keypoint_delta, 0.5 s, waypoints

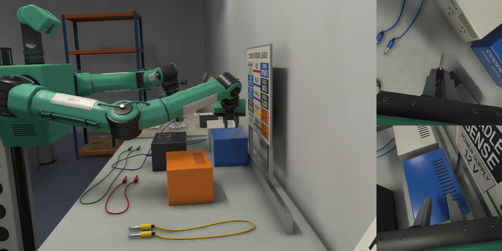R 156 252 1341, 11 76 64, 98 0 -18, 29. L -49 254 1541, 20 98 10, 65 -5 -76, 13. Base. Camera 1210, -1 18 98, 100 4 0

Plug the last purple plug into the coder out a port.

R500500499 L535496403522491490556489481 B500500500
